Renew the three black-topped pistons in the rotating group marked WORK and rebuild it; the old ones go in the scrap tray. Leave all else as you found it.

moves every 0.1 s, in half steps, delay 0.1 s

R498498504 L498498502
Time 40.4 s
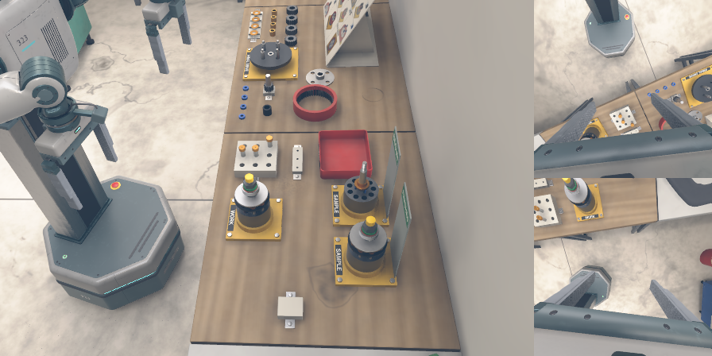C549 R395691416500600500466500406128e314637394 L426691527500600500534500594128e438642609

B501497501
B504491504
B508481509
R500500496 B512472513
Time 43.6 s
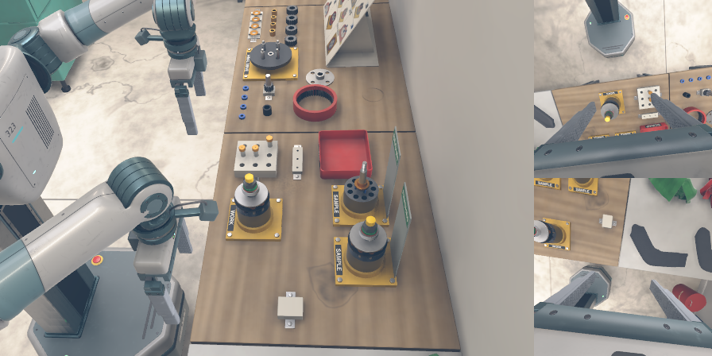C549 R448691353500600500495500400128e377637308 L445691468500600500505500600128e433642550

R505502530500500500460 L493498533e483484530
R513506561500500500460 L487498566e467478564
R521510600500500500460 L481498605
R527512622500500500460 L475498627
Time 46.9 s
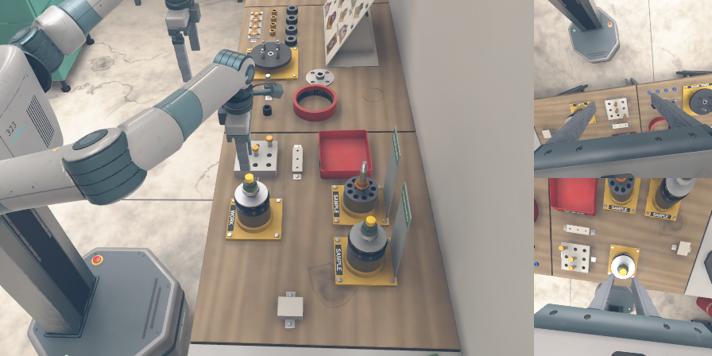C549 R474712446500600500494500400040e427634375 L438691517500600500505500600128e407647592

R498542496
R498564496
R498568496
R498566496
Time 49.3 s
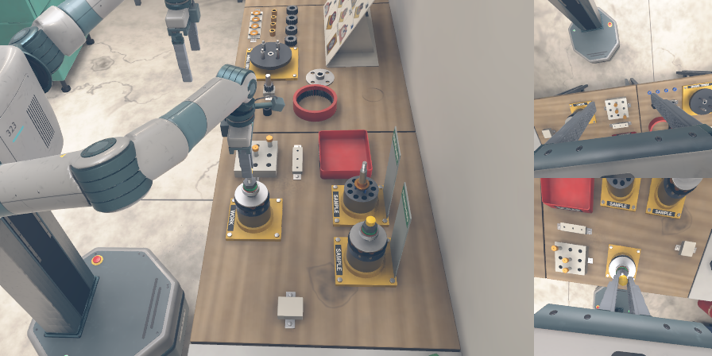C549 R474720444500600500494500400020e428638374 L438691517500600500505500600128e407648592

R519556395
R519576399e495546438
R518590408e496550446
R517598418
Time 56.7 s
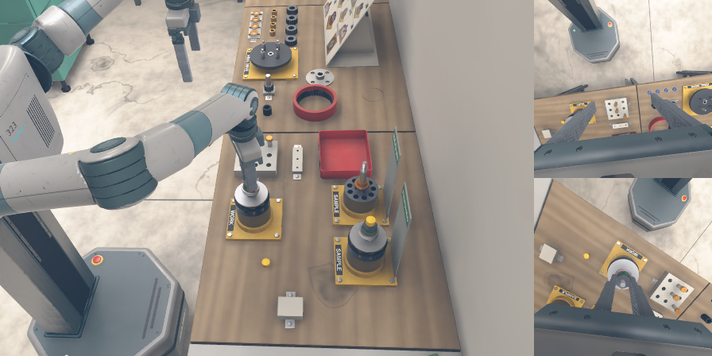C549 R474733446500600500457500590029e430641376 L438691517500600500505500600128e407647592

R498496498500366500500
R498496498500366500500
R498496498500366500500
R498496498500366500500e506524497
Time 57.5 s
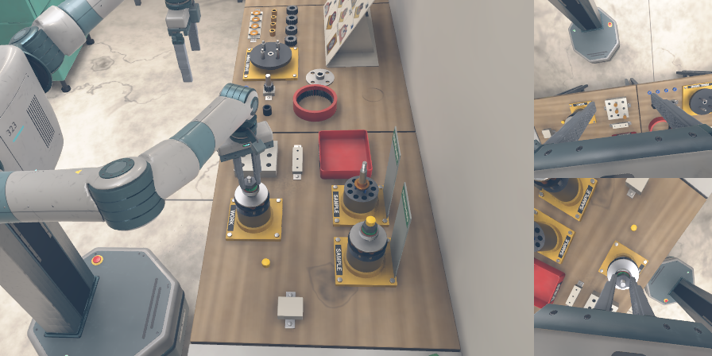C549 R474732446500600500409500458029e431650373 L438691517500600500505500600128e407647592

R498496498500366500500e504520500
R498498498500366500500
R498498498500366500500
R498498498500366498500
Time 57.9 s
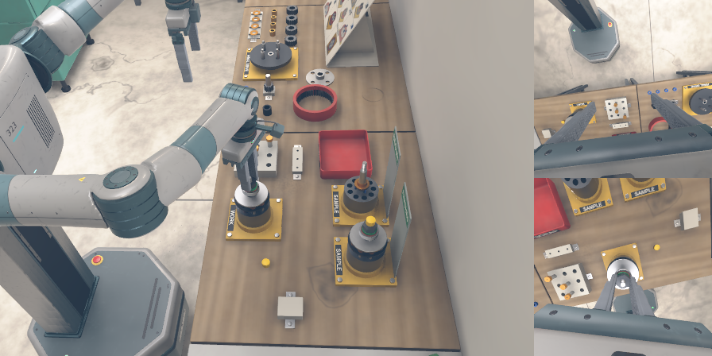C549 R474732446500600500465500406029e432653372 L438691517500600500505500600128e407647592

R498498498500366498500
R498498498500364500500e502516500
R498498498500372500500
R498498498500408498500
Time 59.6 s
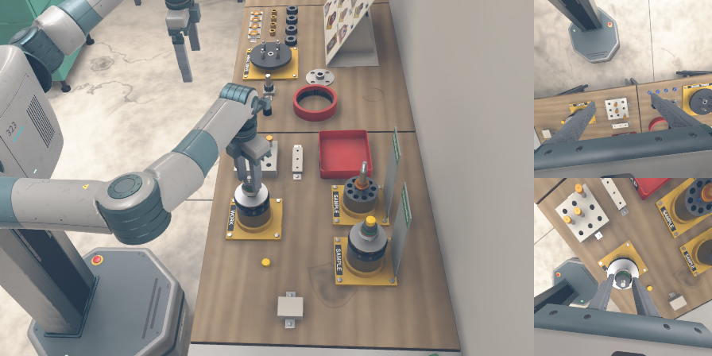C549 R474732446500600500565500424042e432657372 L438691517500600500505500600128e407647592

R498498496500636500500
R498496498500638500500
R496498498502638500500
R498498498502638500500e499482508
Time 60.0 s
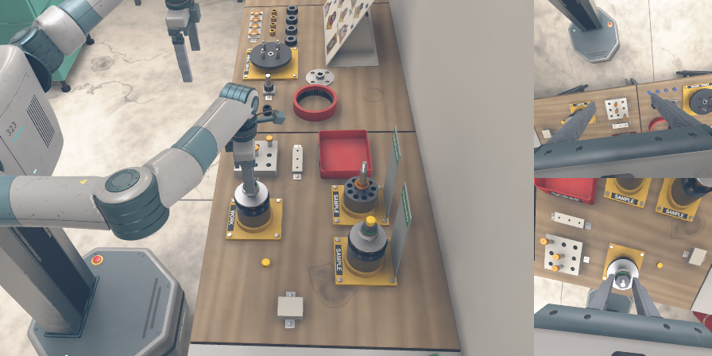C549 R474732446500600500494500400042e432654372 L438691517500600500505500600128e407647592

R498498498502638500500
R498496498500638500500
R498498498500640500500
R498498498500640500500
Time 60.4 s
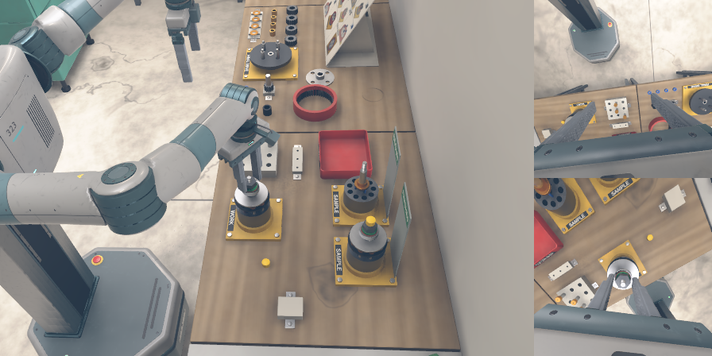C549 R474732446500600500424500435042e432651373 L438691517500600500505500600128e407647592

R498498498500640500500e497480510
R498498496500638500500
R498498498500638500500
R498498498500638500500
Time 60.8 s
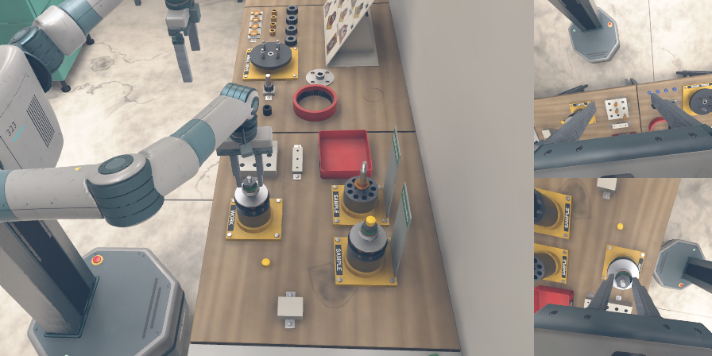C549 R474732446500600500401500510042e431647374 L438691517500600500505500600128e407647592

R498498498500638498500e496474515
R498498498500640498500
R498496498500640498500
R496498498502638500500
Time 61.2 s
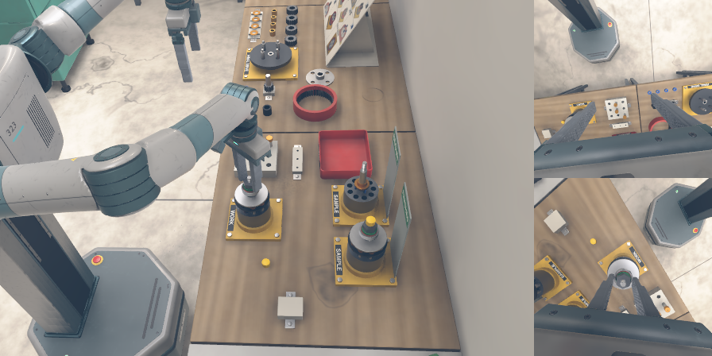C549 R474732446500600500438500579042e430643376 L438691517500600500505500600128e407647592

R498498498502638500500e494472519
R498498496500638500500
R498496498500638500500
R498496498500638500500
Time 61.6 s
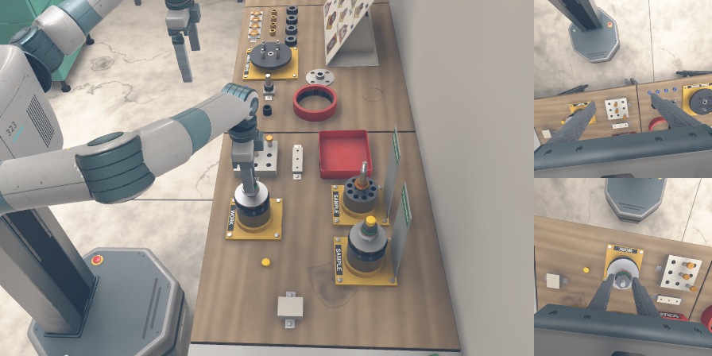C549 R474732446500600500514500599042e429637378 L438691517500600500505500600128e407647592

R498498498500638500500
R498498496500640500500e489466531
R498498496500616500500
R498498498500572500500
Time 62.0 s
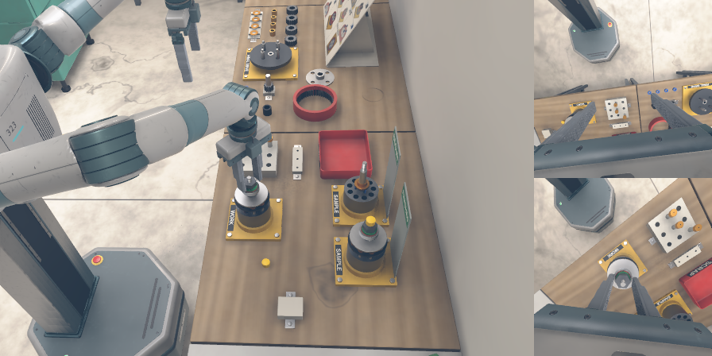C549 R474732446500600500581500559042e427632382 L438691517500600500505500600128e407647592

hold
R498498498
hold
hold
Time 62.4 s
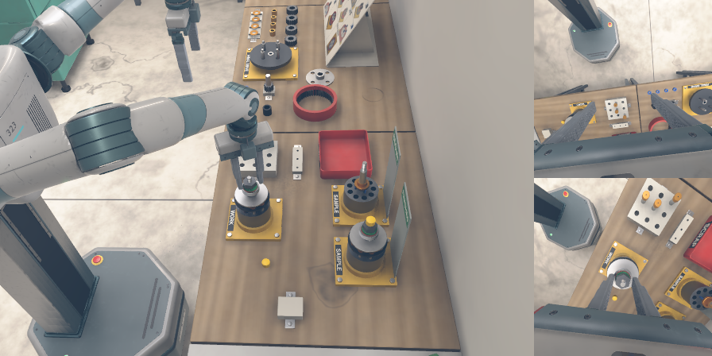C549 R474732446500600500595500530042e426629385 L438691517500600500505500600128e407647592

R498498498500500500460
R498498498500500500460
R498498498500500500469
hold
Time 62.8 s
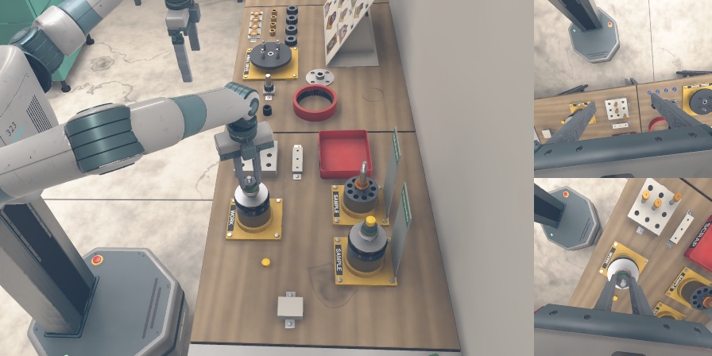C549 R474732446500600500595500530029e426629385 L437691517500600500505500600128e407647592

R498498498500494498500
R498498498500456498500
R498498498500414500500
R498498498500382500500
R498498498500370500500
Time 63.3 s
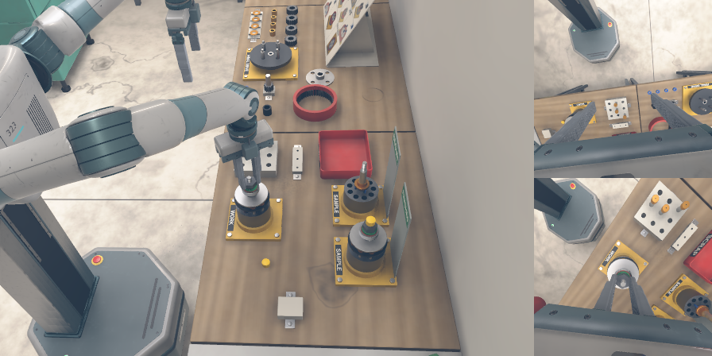C549 R474732446500600500587500549029e427630383 L438691517500600500505500600128e407647592

R498498498502368500500
R498498498502366500500
R498498498502366500500e510536483
R498498498500366500500
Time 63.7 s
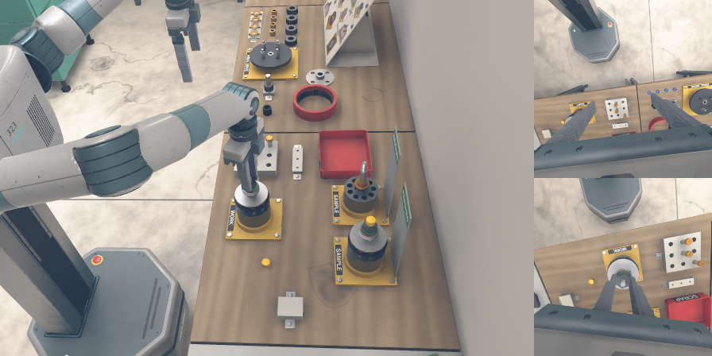C549 R474732446500600500530500596029e429637379 L438691517500600500505500600128e407647592

R498498498500366500500
R498498498500366500500
R498498498500366500500
R498498498500366500500
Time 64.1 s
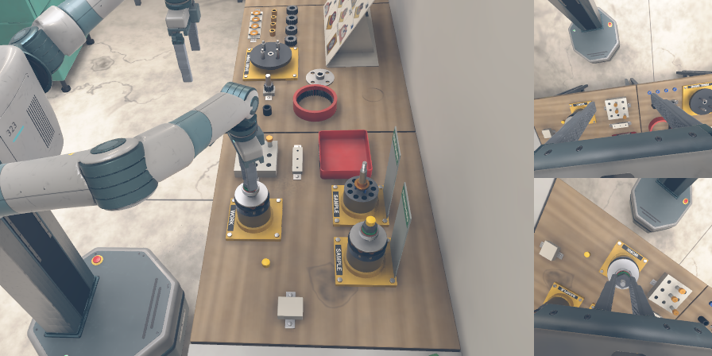C549 R474732446500600500454500589029e430642376 L438691517500600500505500600128e407647592

R498498498500366500500e507530493
R498498498500364500500
R498498498500364500500
R498498498500364500500e506526495
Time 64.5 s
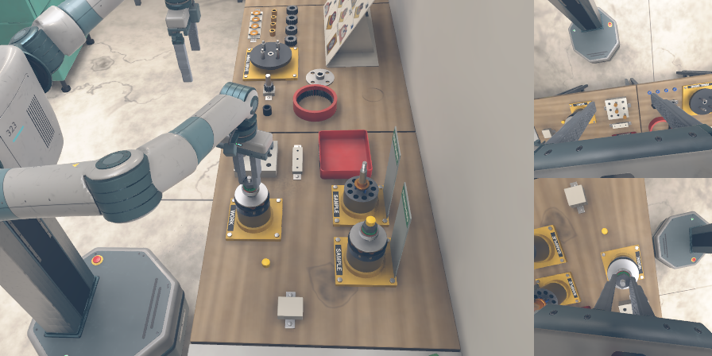C549 R474732446500600500405500531029e431646374 L438691517500600500505500600128e407647592

R498498496500366500500
R498498496500366500500
R498498498500366500500
R498498498500366500500e504520500
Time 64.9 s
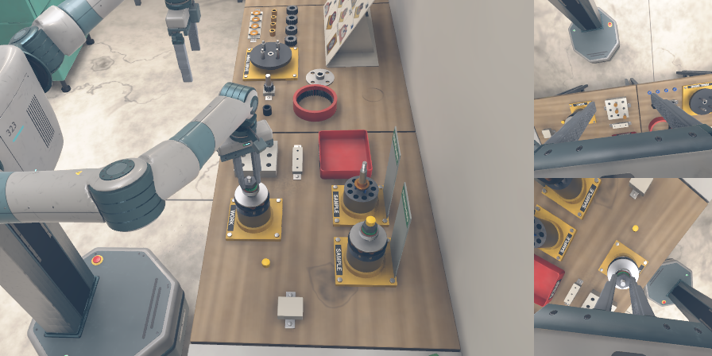C549 R474732446500600500411500455029e431650373 L438691517500600500505500600128e407647592

R498498498500366500500
R498498498500364500500
R498498498500364500500
R500498498500364500500
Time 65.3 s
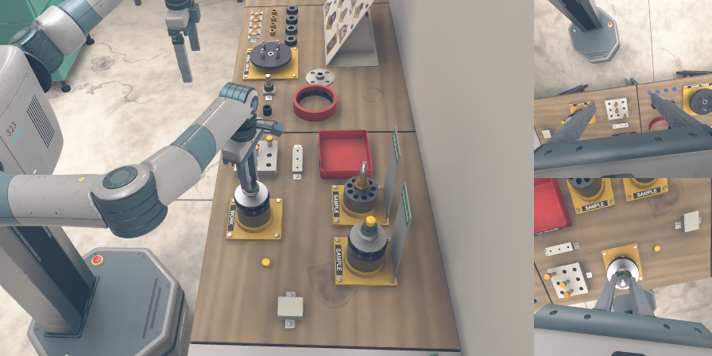C549 R474732446500600500469500405029e432653372 L438691517500600500505500600128e407647592

R500498498500366500500e504520504
R500498498500374500500
R498498498500410498500
R498498498500450498500
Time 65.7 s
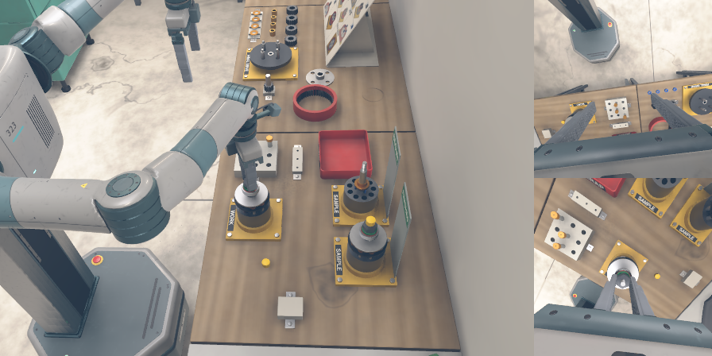C549 R474732446500600500544500410029e432657372 L437691517500600500505500600128e407647592

hold
hold
hold
hold
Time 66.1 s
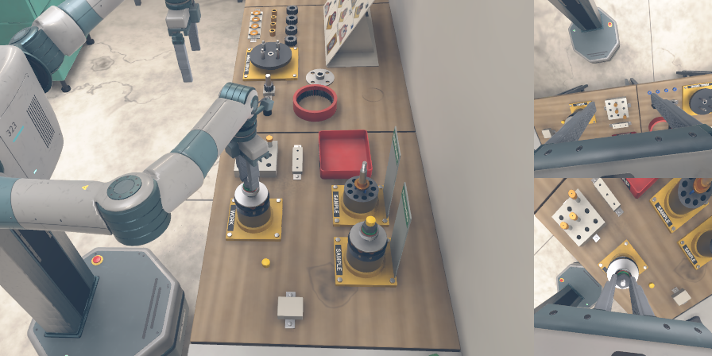C549 R474732446500600500563500422029e432657371 L438691517500600500505500600128e407647592

R498498498500500500513
hold
hold
hold
R498498498500524498500
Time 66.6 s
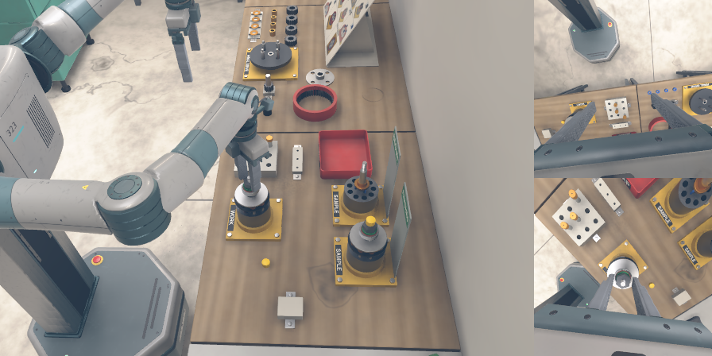C549 R474732446500600500563500422042e432657371 L438691517500600500505500600128e407647592

R498498498500568498500
R498498498500606500500e499486506
R498498498500630500500
R498498498500636500500
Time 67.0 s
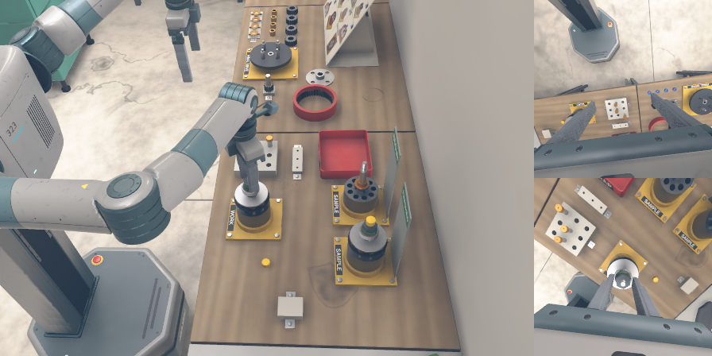C549 R474732446500600500537500407042e432656372 L438691517500600500505500600128e407647592

R498498498502638500500
R498498496502638500500
R498498496502640500500e499482506
R498498498500640500500
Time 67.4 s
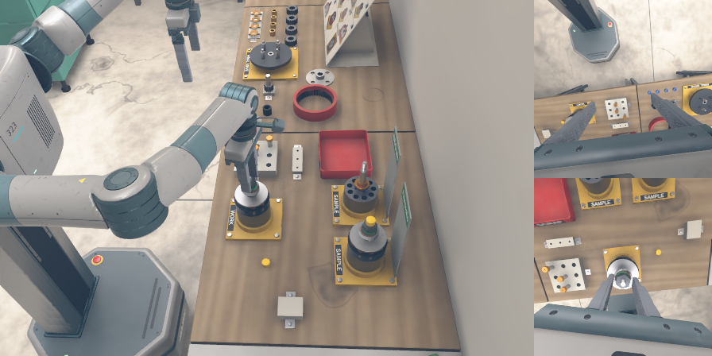C549 R474732446500600500459500409042e432653372 L438691517500600500505500600128e407648592

R498498498500638500500
R498498500500638500500
R498498498502638500500e497478510
R498498498502640500500
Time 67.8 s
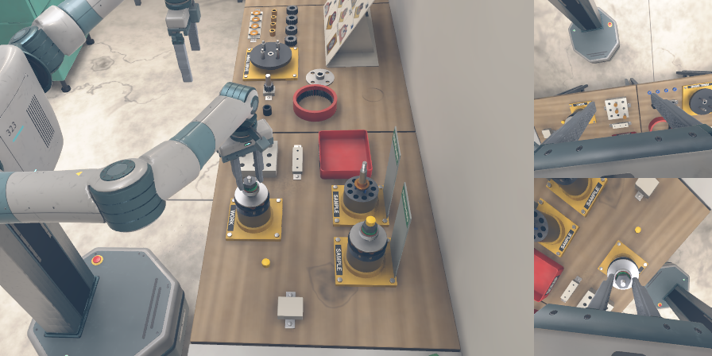C549 R474732446500600500406500466042e431650373 L438691517500600500505500600128e407647592

R498498496500640500500
R496496498500638500500
R498498498500638500500
R498498498500638500500
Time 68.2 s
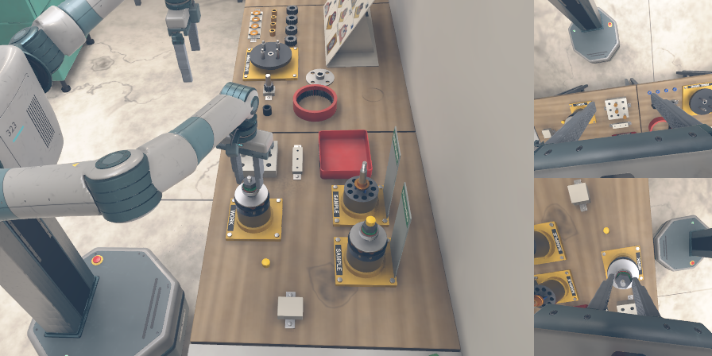C549 R474732446500600500410500545042e431645375 L438691517500600500505500600128e407647592

R498498498500638500500e494472515
R498498498500638500500
R498498498500640498500
R498498498500640500500
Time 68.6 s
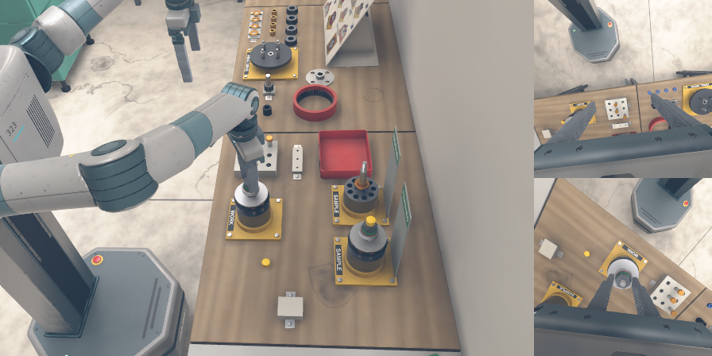C549 R474732446500600500470500595042e430641377 L438691517500600500505500600128e407647592

R498498498500640500500
R498498496500638500500
R498498498500638500500e491466527
R498496498500638500500
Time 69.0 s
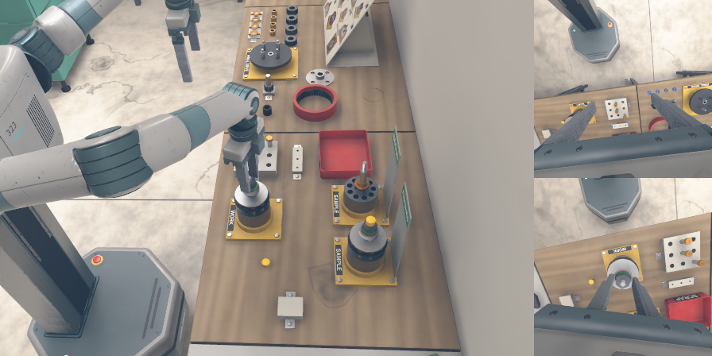C549 R474732446500600500548500588042e428636380 L438691517500600500505500600128e407647592

R498498498500638500500
R498498498500614498500
R498498498500572498500
hold
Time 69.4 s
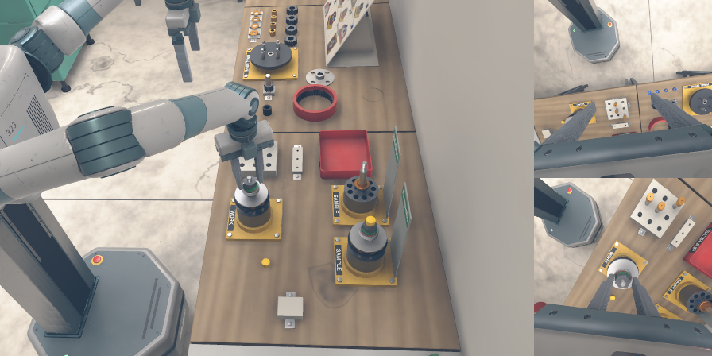C549 R474732446500600500596500529042e426629384 L438691517500600500505500600128e407647592

hold
hold
hold
R498498498500500500460
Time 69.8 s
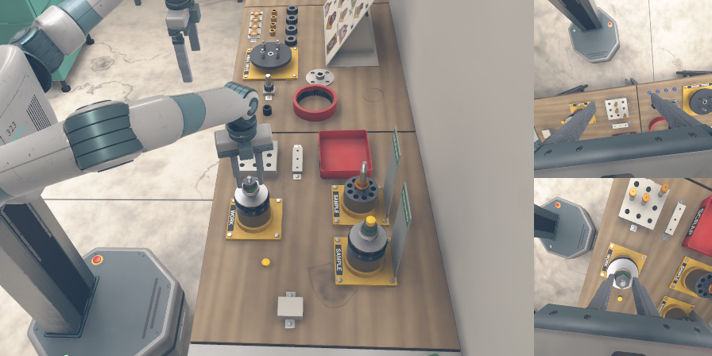C549 R474732446500600500599500515042e426628385 L438691517500600500505500600128e407647592

R498498498500500500460
R498498498500500500460
R498498498
R498498498500492500500
R498498498500456500500
